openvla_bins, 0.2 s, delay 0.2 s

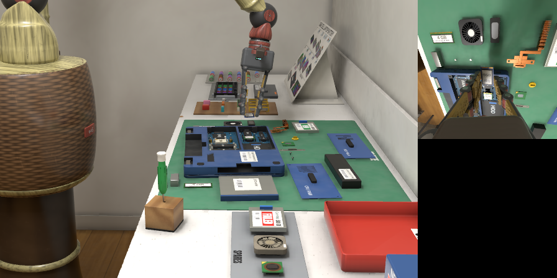R 124 -89 1836, -14 99 7, 99 13 6, 28. Base. Camera 511, -1 -96 -28

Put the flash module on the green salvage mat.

129 144 133 128 128 128 36 128 128 128
